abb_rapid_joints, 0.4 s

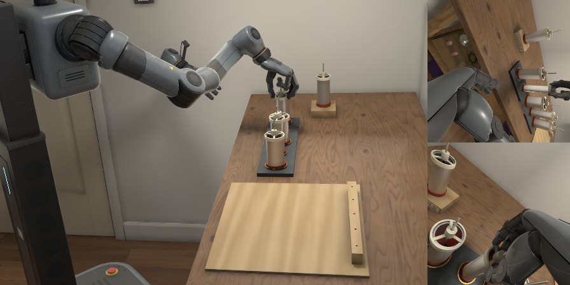R joints 43 27 -33 72 9 -88 76, 707 -256 155, 0 0 -100, 69 -72 -1, 37, tips 16 16 124, 25 69 125, 6 70 124, -14 43 57. L joints 42 34 -49 38 -43 67 -161, 632 95 137, -33 -94 3, -68 26 68, 96, tips 17 13 122, 29 -106 123, 6 -107 125, -18 -107 121. Torso joints 680. Base. Camera -513 -1656 821, 50 76 -41, 81 -58 -8
T_ROB_R: MoveAbsJ [43.3,26.9,-33.1,72.4,9.1,-88.3,76.1], vmax, fine, tool0;
T_ROB_R: g_MoveTo 36.8;
T_ROB_R: Set_thumb [16.5,16.3,123.8];
T_ROB_R: Set_index [25.5,68.8,124.9];
T_ROB_R: Set_middle [5.6,70.4,124.3];
T_ROB_R: Set_ring [-13.6,43.0,56.8];
T_ROB_L: MoveAbsJ [42.2,33.5,-49.0,38.4,-42.7,66.9,-161.5], vmax, fine, tool0;
T_ROB_L: g_MoveTo 96.0;
T_ROB_L: Set_thumb [16.9,12.6,122.0];
T_ROB_L: Set_index [29.1,-106.0,123.5];
T_ROB_L: Set_middle [5.6,-106.9,124.6];
T_ROB_L: Set_ring [-18.0,-107.0,121.0];
Set_torso [679.9];
Set_base [0.0,0.0,0.0];

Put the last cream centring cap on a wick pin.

T_ROB_R: MoveAbsJ [44.6,27.8,-31.1,76.2,9.9,-93.0,74.3], vmax, fine, tool0;
T_ROB_R: g_MoveTo 47.7;
T_ROB_R: Set_thumb [16.5,10.3,123.7];
T_ROB_R: Set_index [26.6,76.8,124.8];
T_ROB_R: Set_middle [5.6,78.5,124.3];
T_ROB_R: Set_ring [-13.6,42.0,57.8];
T_ROB_L: MoveAbsJ [42.1,33.6,-49.0,38.6,-42.7,66.9,-161.5], vmax, fine, tool0;
Set_base [0.0,-0.2,0.0];
